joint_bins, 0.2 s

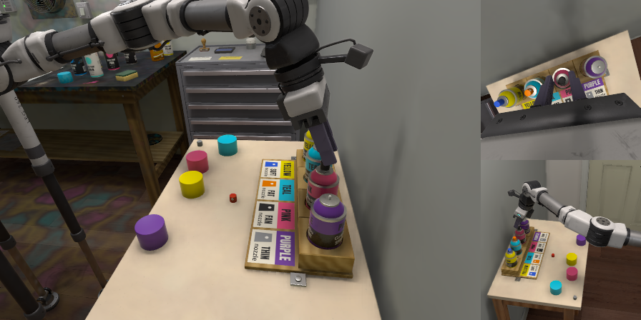R joints -2 102 95 54 89 74 -33, 922 -319 1003, 37 -14 -92, -35 -94 0, 30. Torso joints 627. Camera 766 -722 1248, 3 85 -52, 100 -6 -6

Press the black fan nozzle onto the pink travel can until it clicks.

126 127 129 132 129 126 126 70 128
